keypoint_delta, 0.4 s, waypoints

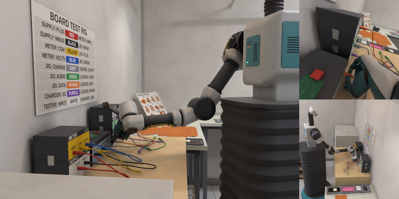R -171 294 1150, -43 90 10, 14 -4 99, 2, tips 19 34 107, 18 57 108, 6 45 63, -10 43 56, -22 42 51. Base. Camera 1198, 0 8 100, 100 1 0

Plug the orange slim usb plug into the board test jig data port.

R501502500499500495501500504t500498500i500502500m500500500r500500500l500500500 B500500500
